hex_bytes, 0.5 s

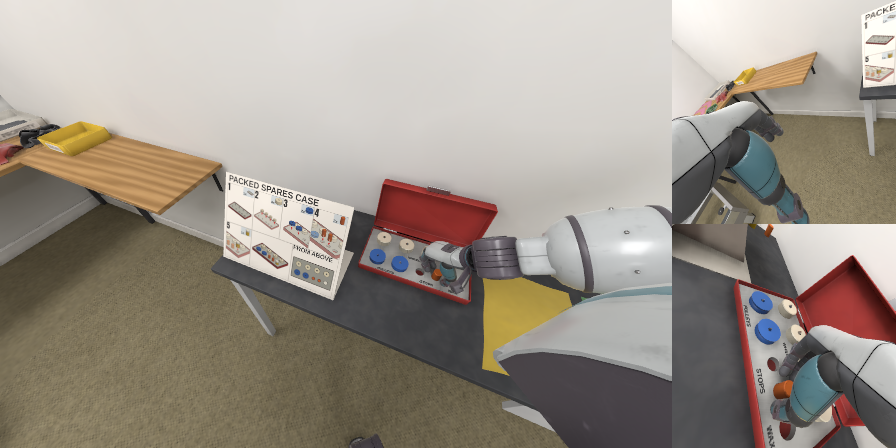R 315 641 367, 19 98 -1, -43 9 90, 41, tips 21 27 153, 30 89 155, 6 88 155. L -634 372 22, 0 100 0, 38 0 -93, 119, tips 21 13 152, 30 -130 154, 6 -130 154. Base. Head -22 48. Camera 1486, 0 74 67, 100 0 0

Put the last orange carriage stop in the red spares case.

7D481A6367EA8167E2A838008008007FF7EE7FF800800800800800800800800800000800800800800800800800800800800800800800800
